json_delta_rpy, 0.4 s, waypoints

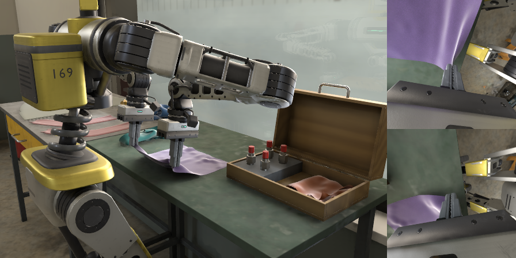R 215 -98 827, -16 -2 -99, -99 0 16, 2. L 216 138 827, -15 -1 -99, -99 0 15, 2. Base. Camera -343 -896 1207, 59 76 -28, 78 -62 -1

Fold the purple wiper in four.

{"right": {"position": {"x": 24.0, "y": 0.9, "z": 22.6}, "rotation": {"roll": -0.1, "pitch": 0.5, "yaw": 0.0}, "grip": 0.00}, "left": {"position": {"x": 22.9, "y": 1.0, "z": 22.7}, "rotation": {"roll": 0.0, "pitch": 0.4, "yaw": 0.1}, "grip": 0.00}, "base": {"forward": -0.5, "left": -0.1, "turn_left": 0.0}}
